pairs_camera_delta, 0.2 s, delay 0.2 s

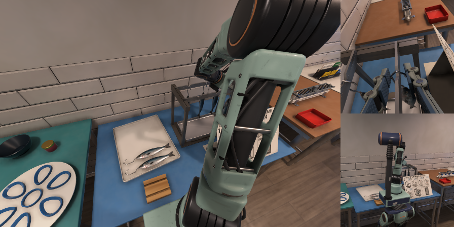R 337 -135 703, 73 15 67, 45 63 -63, 29. Base. Head -19 44. Camera 743, 0 -72 -69

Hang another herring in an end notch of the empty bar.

position x=+0 y=+4 z=+4 rotation rx=-0.1 ry=+0.0 rz=+0.0 grip=+13 | base forward=+0 left=+0 turn_left=+0.0
